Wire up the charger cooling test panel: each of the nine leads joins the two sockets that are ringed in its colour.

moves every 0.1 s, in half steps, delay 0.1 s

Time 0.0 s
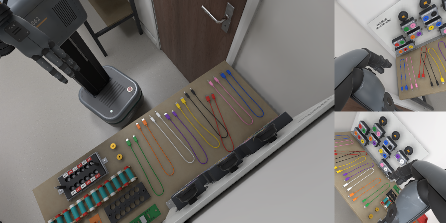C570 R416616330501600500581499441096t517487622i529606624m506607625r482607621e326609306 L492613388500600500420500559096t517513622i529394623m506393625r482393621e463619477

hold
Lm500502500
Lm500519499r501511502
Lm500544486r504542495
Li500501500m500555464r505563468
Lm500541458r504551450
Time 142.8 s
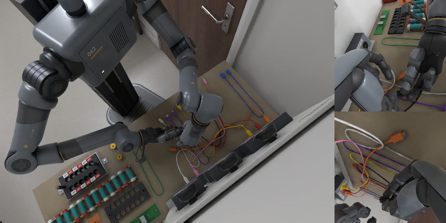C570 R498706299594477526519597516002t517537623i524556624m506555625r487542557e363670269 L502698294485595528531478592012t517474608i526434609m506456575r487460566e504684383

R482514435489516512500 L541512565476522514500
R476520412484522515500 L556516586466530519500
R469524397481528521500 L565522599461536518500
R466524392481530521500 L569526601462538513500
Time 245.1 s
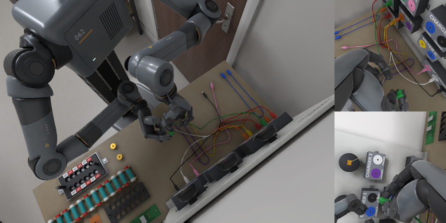C570 R490669289593479469482548414001t517535623i524554624m506551624r486543556e394658264 L494661292472579445423447463013t517474608i526433609m506456575r487460567e522643386

R577512508532490498500 L571476525524540481500e546406532
R601514509543488496500 L586472531528550478500e545378538
R613516510547486496500 L593468534531554478500e532392541
R612514513547486496500 L591466535533556477500e518424532
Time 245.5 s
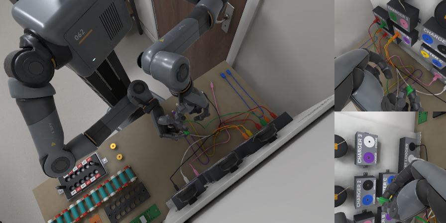C570 R505671290594483471489566426001t517535623i524554624m506551624r486543556e402661266 L507657298471590467409463479015t517475608i526432609m506456575r487460567e530625392

R609506518546486497500e560504514 L589468534531558475500e510446533
R607500522546486497500 L589470535531558475500
R605494526543486496500 L590470536531556475500
R604494528542486498500 L576476532528548478500
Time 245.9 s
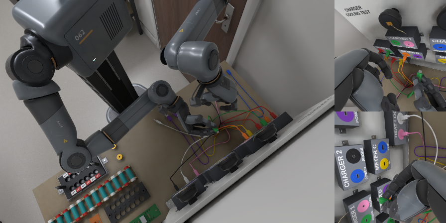C570 R530673294596489476498588452001t517535623i524554624m506551624r486543556e415662270 L528651306481598500403481514015t517475608i526432609m506456575r487460567e533611399

R598492524539488497500 L553484522519536482500
R582494514533490497500 L530490512510520490500
R564494500523492497500 L511496504505508496500
R541496491513496500500
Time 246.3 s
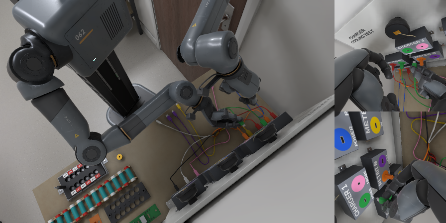C570 R551672300598493481503598479001t517535623i524554624m506551624r486543556e428661275 L541647312496598518408490538015t517475608i526432609m506456575r487460567e533607404

R518498488
R505500491500498500500
hold
R500500500
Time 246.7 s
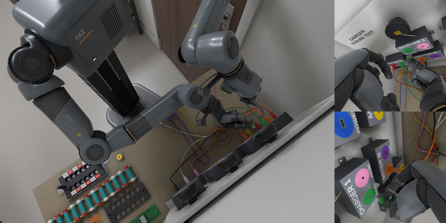C570 R556672298598493483504599484001t517535623i524554624m506551624r486543556e431659276 L541647312497598519408490538015t517475608i526432609m506456575r487460567e533607404

hold
R500500500
hold
Le500490503
Le498466507
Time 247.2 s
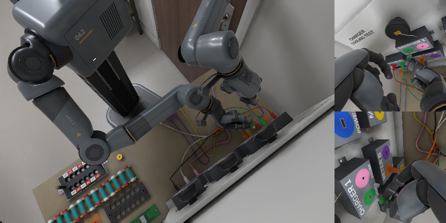C570 R557672298598493483504599484001t517535623i524554624m506551624r486543556e431659275 L541647312497598519408490538015t517475608i526432609m506456575r487460567e533607403

Le494446505
Le491440505
L500498500e487436503
Le484436502
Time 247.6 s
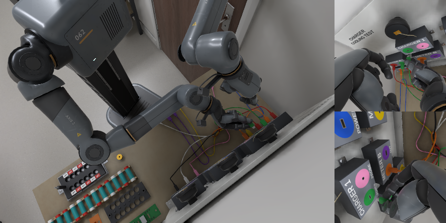C570 R556672298598493483504599484001t517535623i524554624m506551624r486543556e431659275 L541647312497598519408490538015t517475608i526432609m506456575r487460567e532597404

Le483442501
Le487462500
hold
hold
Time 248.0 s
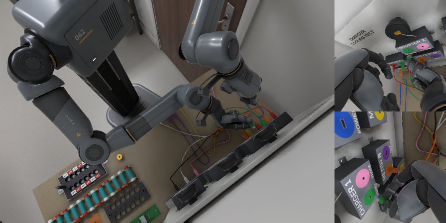C570 R556672298598493483504599484001t517535623i524554624m506551624r486543556e431659275 L541647312497598519408490538015t517475608i526432609m506456575r487460567e529586404

hold
R503498498503500500500
R505498493 L500498500
R508498488504500499500
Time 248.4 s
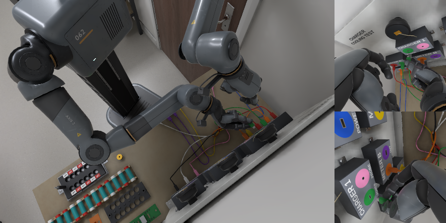C570 R557672298598494483504599485001t517535623i524554624m506551624r486543556e431659275 L541647312497598519408490538015t517475608i526432609m506456575r487460567e529585404

R510498487506500501500
R508498488
R508498488
R507498489497500505500
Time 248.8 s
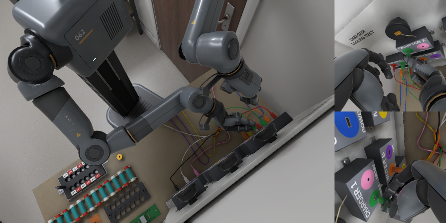C570 R559671295598494483504599488001t517535623i524554624m506551624r486543556e431658275 L541647312497598519408490538015t517475608i526432609m506456575r487460567e529585404

R505496491493500511500
R504496489490500513500
R506494488487500516500
R506494488488502514500
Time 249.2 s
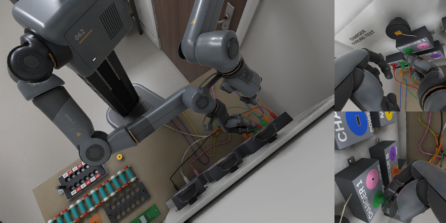C570 R560671294599500484497599483001t517535623i524554624m506551624r486543556e434655274 L541647312497598519408490538015t517475608i526432609m506456575r487460567e529585404

R506494488493502511500i498479489m500480486
hold
hold
hold
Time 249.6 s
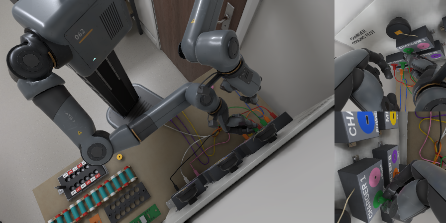C570 R560671294598507484490597478001t517535623i524555624m506551624r486543556e436653274 L541646313497598519408490538015t517475608i526432609m506456575r487460567e529585404

R509498483504502492500t507542475i498475486m500477484
R514498476509502485500t508544474i498474486m500477483
R518494471507502487500t508544473m500476483
R515494473504502492500
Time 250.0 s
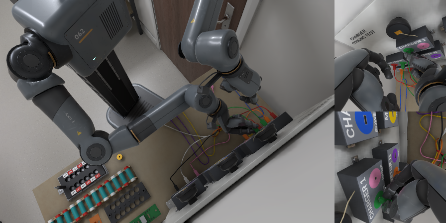C570 R560671293599503484494598482001t517535623i524554624m506551624r486543556e435654274 L541646313497598519408490538015t517475608i526432609m506456575r487460567e529585404

R512494480t508545472i498475487m500478485
R507498489
R500500497e498508507
R497502505
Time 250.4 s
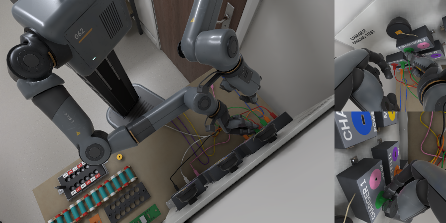C570 R560671293599500483497599484001t516536622i524555625m506551624r486543556e434655274 L541646313497598519408490538015t517475608i526432609m506456575r487460567e529585404

R497500505
R495500504t508543474i498477487m500478485
Rt507539478i498479489m500480487
R498500504 L498498504
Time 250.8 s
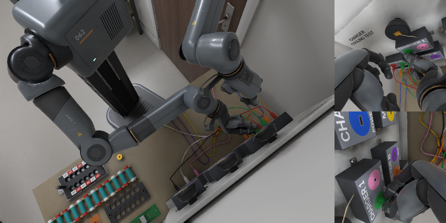C570 R560671293598499483498599484001t516535622i524554625m506552624r486543556e434656275 L541647312497598519408490538015t517475608i526432609m506456575r487460567e529585404

Rt507543473i498477487m500478485
Rt508545471i498475486m500477484
Rt505536482i498481491m500482489 L500500500
Rt501513496i499493498m500493497
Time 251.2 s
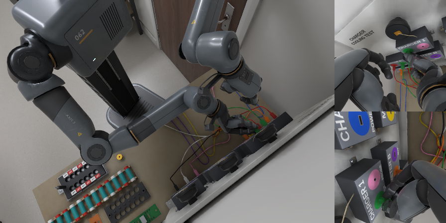C570 R560671293598499482498599484001t517536622i524554624m506552624r486543556e434656275 L541647312497598519408490538015t517475608i526432609m506456575r487460567e529585404

Rt500499500i500501500m500501500
R497500502t500499500i500501500 L497498500
Rt500498499i500501499m500501499
R493500501t500498499i500502499m500502499
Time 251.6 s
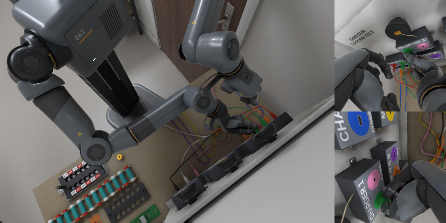C570 R560671293598499483498599484005t517533623i524556625m506554625r486543556e434656275 L541647312497598519408490538015t517475608i526432609m506456575r487460567e529585404

R486500501t500495500i501506500m500507500r500499502
R470500504t500491501i501510500m500513500r500499505
R452500507498502501500t500494501r500499505
R433502509t500498501r500499505
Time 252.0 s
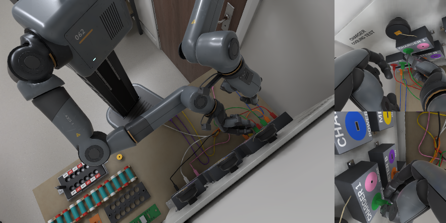C570 R557672294598499483498599484017t517528623i525562624m506561624r487542558e431657274 L541647312497598519408490538015t517475608i526432609m506456575r487460567e529585404

R422504508496502501500r500499505 L497502500499502498500
R411516497488504504500r500499505 L488512501499508498500
R404526484481508508500t500501500 L477528503499518496500
R396536475473512508500e425512486 L458556505498534488500
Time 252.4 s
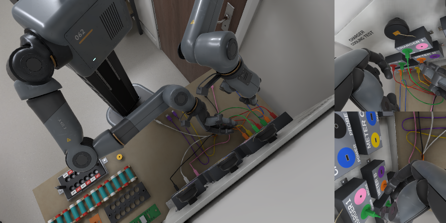C570 R540673295598501481495598479025t517526624i525567624m506567624r487541565e420659269 L540648312498598519409491541015t517475608i526432609m506456575r487460567e529586405

R387544470470512511500e422510488 L441578509496548485500
R384546467469514512500e422502488 L429588510495556484500
R387544467467514510500e427496492 L425592511495558484500
R389544466466514512500e428494493 L425594511496560485500
